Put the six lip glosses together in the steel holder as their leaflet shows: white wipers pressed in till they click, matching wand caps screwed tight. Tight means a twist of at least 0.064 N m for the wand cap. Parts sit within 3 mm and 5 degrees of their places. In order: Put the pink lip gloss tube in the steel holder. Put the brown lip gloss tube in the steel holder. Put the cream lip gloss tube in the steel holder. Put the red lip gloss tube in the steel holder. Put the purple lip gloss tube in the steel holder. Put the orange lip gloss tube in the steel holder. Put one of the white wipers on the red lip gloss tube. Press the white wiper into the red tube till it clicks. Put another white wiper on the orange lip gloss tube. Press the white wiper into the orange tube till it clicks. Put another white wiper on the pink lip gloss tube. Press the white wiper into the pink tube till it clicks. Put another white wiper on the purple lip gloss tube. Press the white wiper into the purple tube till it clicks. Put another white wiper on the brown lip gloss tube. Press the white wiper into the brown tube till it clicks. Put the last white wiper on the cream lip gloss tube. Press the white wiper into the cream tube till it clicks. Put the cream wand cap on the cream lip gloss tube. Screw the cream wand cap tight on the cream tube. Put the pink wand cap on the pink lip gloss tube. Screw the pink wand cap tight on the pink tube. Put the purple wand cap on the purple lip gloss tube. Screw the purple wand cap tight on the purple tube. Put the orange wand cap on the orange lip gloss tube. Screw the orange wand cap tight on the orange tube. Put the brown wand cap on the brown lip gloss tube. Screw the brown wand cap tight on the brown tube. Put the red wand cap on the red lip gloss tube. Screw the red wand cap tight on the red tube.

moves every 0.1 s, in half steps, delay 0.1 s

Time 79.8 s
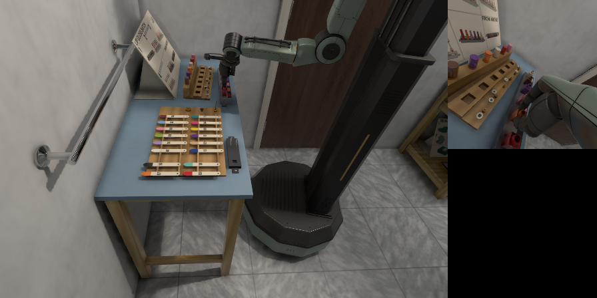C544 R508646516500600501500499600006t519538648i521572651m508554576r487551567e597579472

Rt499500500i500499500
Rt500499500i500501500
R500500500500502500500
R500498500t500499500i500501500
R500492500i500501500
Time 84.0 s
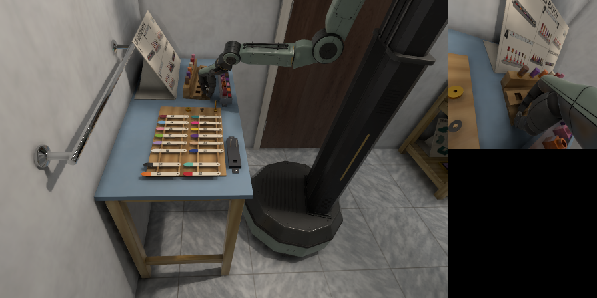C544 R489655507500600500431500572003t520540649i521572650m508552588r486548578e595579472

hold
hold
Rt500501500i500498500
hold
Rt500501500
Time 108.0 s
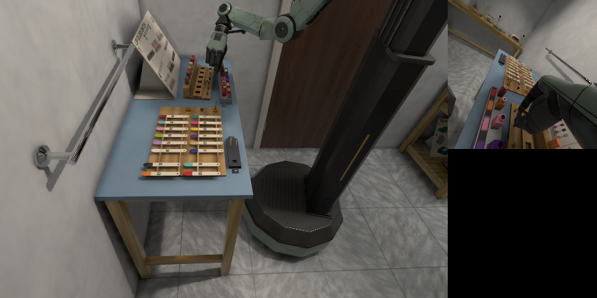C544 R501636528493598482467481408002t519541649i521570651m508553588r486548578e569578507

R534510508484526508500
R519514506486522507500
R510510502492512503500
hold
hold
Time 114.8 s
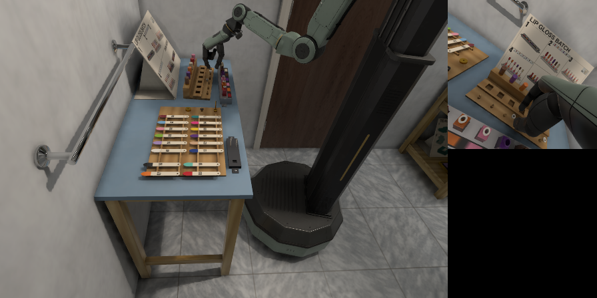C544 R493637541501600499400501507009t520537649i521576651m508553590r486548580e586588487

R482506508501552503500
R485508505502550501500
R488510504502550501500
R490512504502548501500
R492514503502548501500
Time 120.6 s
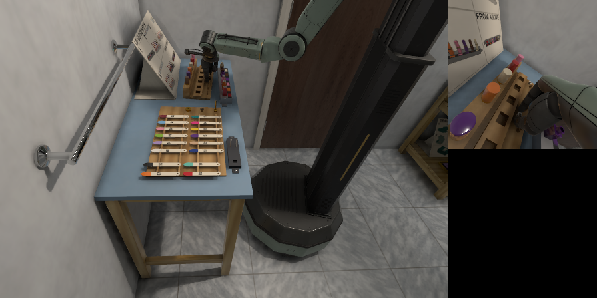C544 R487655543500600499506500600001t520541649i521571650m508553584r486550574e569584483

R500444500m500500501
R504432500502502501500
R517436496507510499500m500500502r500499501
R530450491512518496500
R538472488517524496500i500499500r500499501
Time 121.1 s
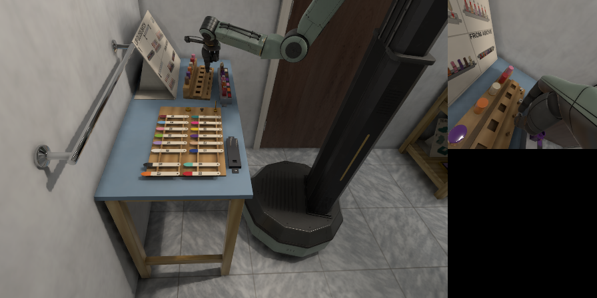C544 R489640543500600502510498600001t520541649i521570650m508553585r486549575e571585482

R541490489519526495500r500500501
R543500490519526495500
R544502488518528492500t500501500m499500501
R540502488516528492500r500500501
R532504492516526492500
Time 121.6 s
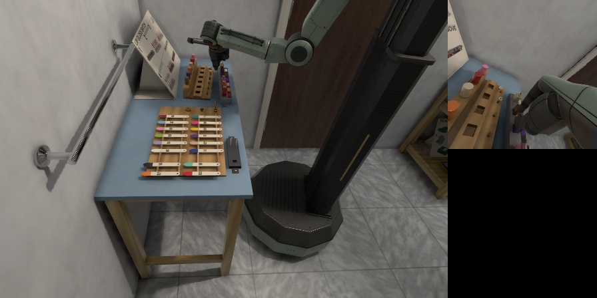C544 R500636541506598519533480592001t520541649i521571650m508553586r486549577e574586478

R520510493515524491500
R510512496513522490500m500500501
R505508498509512493500
hold
Rr500500501
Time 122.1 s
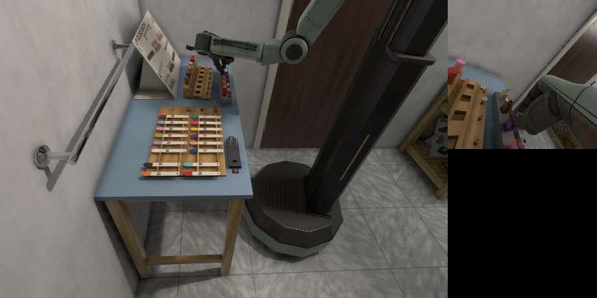C544 R506638540517594529548466581001t520541649i521571650m508553587r486549577e569584478

R500500500
hold
R500506500498502499500
R500508500
R498506499
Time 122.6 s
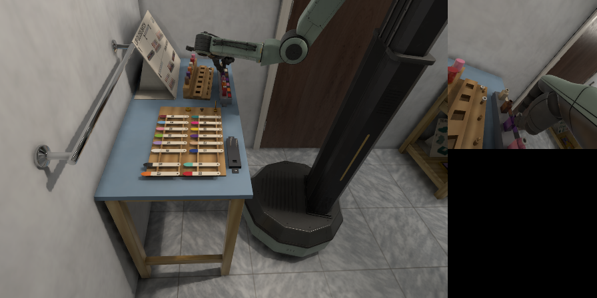C544 R506638539518594529549466580001t520541649i521571650m508553588r486549578e568584478

R497502497499500502500
R500502500493500506500
R503502503487500510500
R505500509479500513500
R508500512472500516500
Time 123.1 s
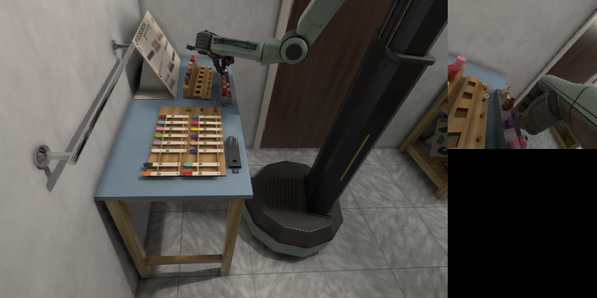C544 R506640539514596524550472582001t520541649i521571650m508553588r486549578e569585479

R508502512469500517500
R505502509471498518500
R503502503483498510500
R502502501
hold
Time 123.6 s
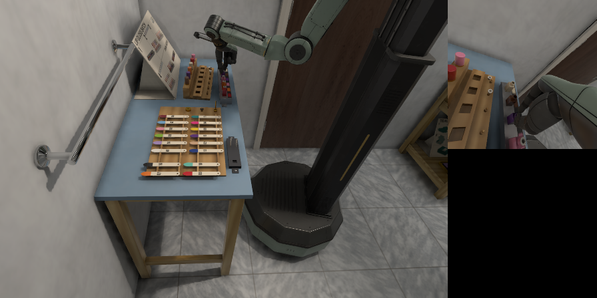C544 R507640541500600499552500586001t520541649i521571650m508553588r486549578e575586482

hold
hold
R500500500t500501500i500500499
Rt500499500i500501500
hold
Rt500499500
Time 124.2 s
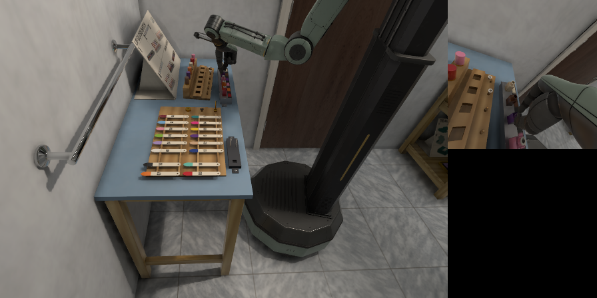C544 R507641541500600500552500586002t520541649i521571650m508553588r486549578e575586482

Rt500499500i500501500
Rt500496500i499504500m500500501
Rt500497500r500500501
hold
Rm500499501
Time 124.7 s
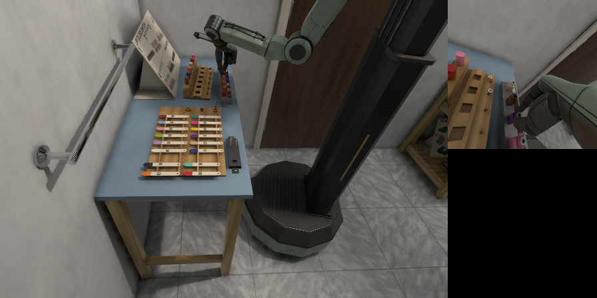C544 R507641541500600500552500586007t519538649i521574650m508553589r486549579e575586482

hold
R500494500
R500482500
R496478494
R492484484
R492490484
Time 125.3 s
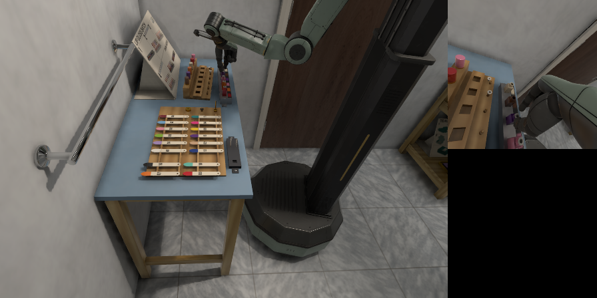C544 R507638540500600500552500586007t519537649i521575650m508552590r486549579e575586482

R495496491
R498500499499500502500
hold
hold
hold
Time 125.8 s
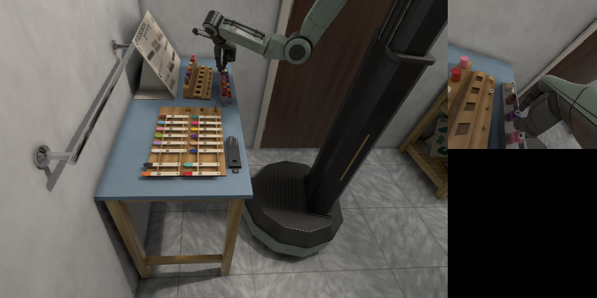C544 R505636538499600500552501586007t519537649i521575650m508552590r486549579e574586481

R495504491
R491508485
R494510489501502498500
R499510497
R500512500500500500500
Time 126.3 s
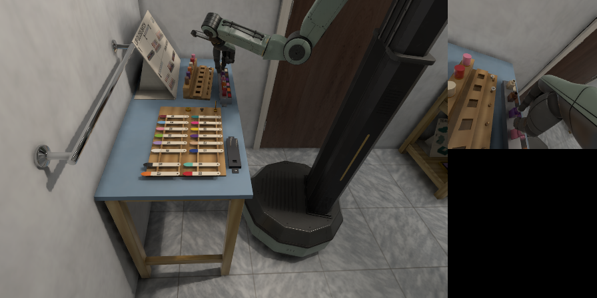C544 R504638536500600500552500585007t519537649i521575650m508552590r486549579e573586481

R502514501
R500520500i500501500
R500526500
R499526497
R500528496i499504501
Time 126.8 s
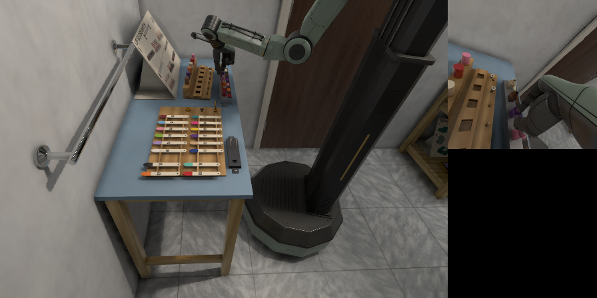C544 R504639537500600501553499585006t519537649i521573649m508552590r486549579e573586481

hold
Ri499505502
Ri499505502
Ri499506502
R500524500i499506502
R497508503496496500500
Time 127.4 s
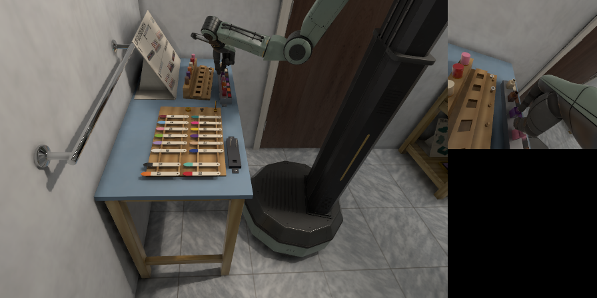C544 R504639536500600502553498585007t519537649i521574649m508552590r486549579e573586481

R492490514496492500500i499506502
R474484546496482500500
R457484577497472501500
R452492588499466502500i500498499
R456502585501464503500i500497499
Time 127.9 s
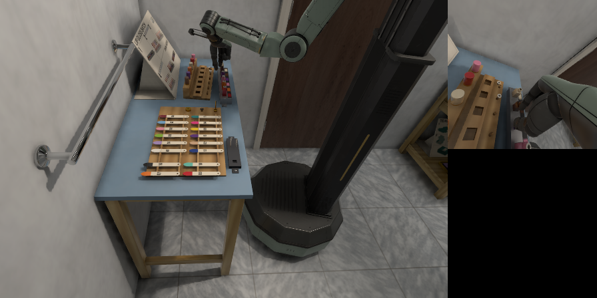C544 R499637546501600499541500591009t519537649i520579651m508552590r486549579e569584484

R466518566501464503500
R476534542501464503500i500499500
R487542521504468502500
R497540507504474502500
R500526500501486503500
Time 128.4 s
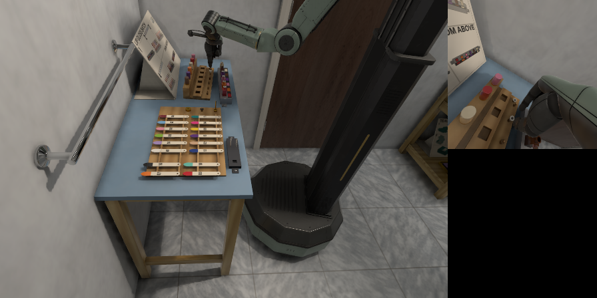C544 R490643561501600499509501600008t519537649i521576650m508552590r486549579e567582490

hold
hold
hold
R500514500
R502526501
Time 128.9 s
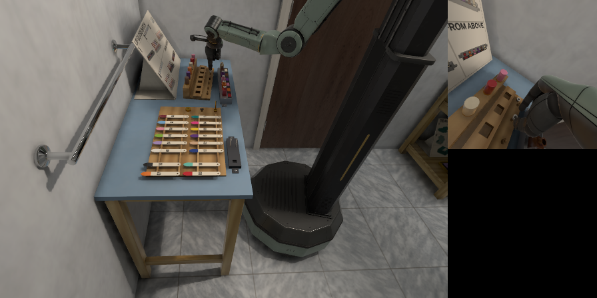C544 R490647561500600500503500600008t519537649i521576650m508552590r486549579e569583490

R502526501
R500520500
R500512500
hold
hold
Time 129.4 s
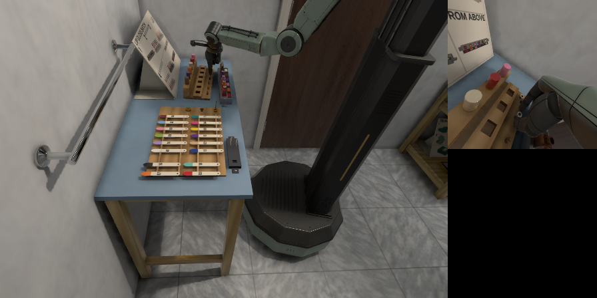C544 R491652561500600500503500600008t519537649i521576650m508552590r486549579e569583490

Rt500502500i500497500
hold
Ri500497499m500500499r500500499
Rt500501500i501497500m500501500r500500501
Rt500501500i500498500r500500501
Rm500500499r500500499
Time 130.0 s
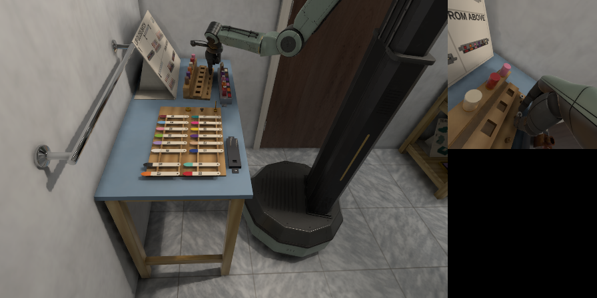C544 R491652561500600500503500600004t520539649i521572650m508553589r486549579e569583490

Rt500501500i500499500m500499500r500499500
Rt500502500
Rm500500501r500500501
hold
hold
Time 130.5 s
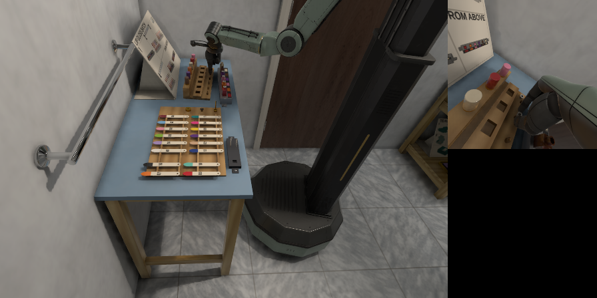C544 R491652561500600500503500600002t520541649i521571651m508552590r486548580e569583490

hold
R500476500
R500452500t500502499i500500499
R507436494504506500500t499502499
R516432487509512499500
R526452480514520497500
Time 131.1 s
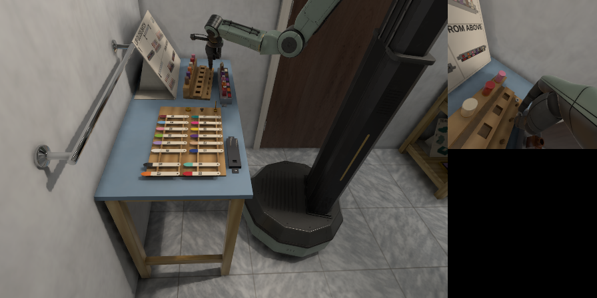C544 R491643561500600501505499600001t520541649i521571650m508552590r486548580e570584489

R533478477518528494500m500500499r500500499
R535494473519532495500t501500500m500500498
R535500473520532493500r500500498
R534504475521532491500
R529506477519532491500m500500499
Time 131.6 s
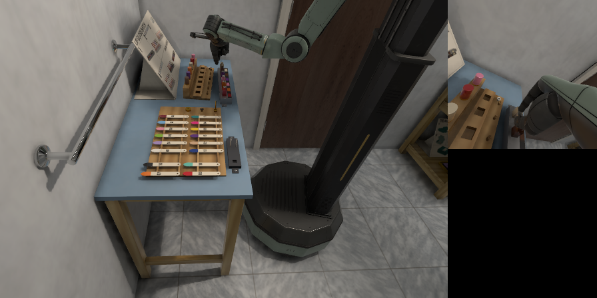C544 R500636555505598517529482594002t519541648i521571650m508553588r486548579e572585483

R518510484517530490500t500501500
R508512490515526491500
R504508495509516495500
R501504498
hold
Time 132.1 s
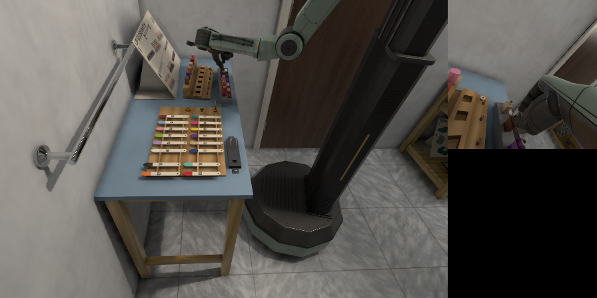C544 R505638552517594529549466580002t520541649i521571650m508553588r486548578e566583483

hold
R500504500
R499510497
R499508497
R497502497498500499500
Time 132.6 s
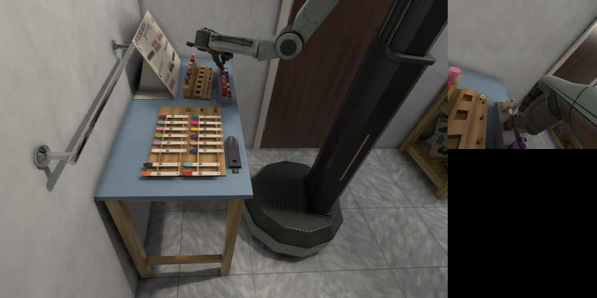C544 R505639552517594529549466580002t520541649i521571650m508553588r486548578e565583483

R501500498492500503500
R503502503486500507500
R505502509479500513500
R506500511473500517500
R508500512470500520500
